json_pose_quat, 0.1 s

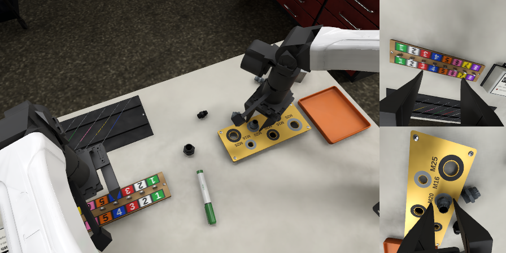R 421 -88 39, 1 1 -100, 95 30 1, 40. L 415 351 115, 1 5 -100, 5 100 5, 75. Camera 241 217 612, 42 -23 -88, -52 -85 -3
{"right": {"position": [0.421, -0.088, 0.039], "rotation": [0.000, 0.593, 0.806, 0.005], "gripper": 0.040}, "left": {"position": [0.415, 0.351, 0.115], "rotation": [0.002, 0.027, 0.999, 0.026], "gripper": 0.075}}

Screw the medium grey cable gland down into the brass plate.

{"right": {"position": [0.424, -0.088, 0.040], "rotation": [0.001, 0.416, 0.909, 0.007]}, "left": {"position": [0.415, 0.350, 0.115]}}
